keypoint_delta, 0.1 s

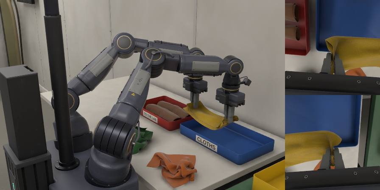R 338 547 1257, 0 100 0, 56 0 -83, 8. L 224 547 1424, 0 100 0, 56 0 -83, 7. Base. Camera 1504, -1 33 94, 100 2 0

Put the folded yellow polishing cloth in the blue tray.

R504503503504500496499500503 L505503503497500503502501496 B500501500
